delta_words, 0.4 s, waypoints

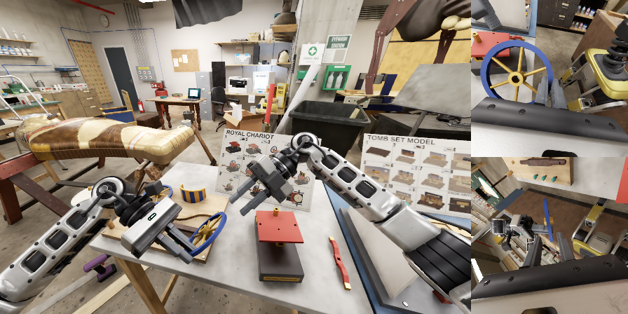R 10 280 272, -75 55 -37, 64 73 -23, 30. L -97 337 189, 79 50 -35, -40 0 -92, 7. Base. Camera 489, 0 49 87, 100 0 0

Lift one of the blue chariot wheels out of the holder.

R left 6 down 9 away 4 tipnear 3 cw 1 L right 0 tipaway 0 close 7 B500500500
